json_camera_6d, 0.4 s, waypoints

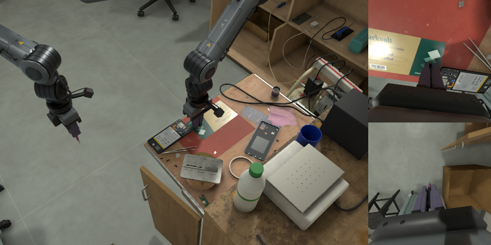R -359 27 1024, 1 60 80, 69 58 -44, 11. L 47 3 1158, 0 60 80, -76 52 -39, 7. Camera 1696, -1 -60 -80
{"right": {"position": [-0.359, 0.027, 1.024], "rotation": [0.726, -0.558, 0.403, 0.688, 0.576, -0.442], "gripper": 0.011}, "left": {"position": [0.047, 0.003, 1.158], "rotation": [0.646, 0.608, -0.462, -0.764, 0.516, -0.388], "gripper": 0.007}}

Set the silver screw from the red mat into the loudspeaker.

{"right": {"position": [-0.358, 0.027, 1.024], "rotation": [0.726, -0.558, 0.403, 0.688, 0.575, -0.442], "gripper": 0.000}, "left": {"position": [0.047, 0.003, 1.158], "rotation": [0.647, 0.607, -0.462, -0.763, 0.517, -0.388], "gripper": 0.010}}
